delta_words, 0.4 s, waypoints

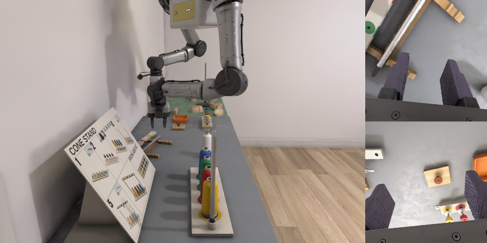R -152 286 1526, 0 100 0, 14 0 99, 94. L -116 363 1186, -5 97 25, 99 1 16, 44. Base. Camera 497, 0 29 96, 100 1 0

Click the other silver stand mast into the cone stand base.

R right 0 tipaway 0 L left 34 down 30 away 66 tipnear 14 cw 24 tipleft 1 B500500500
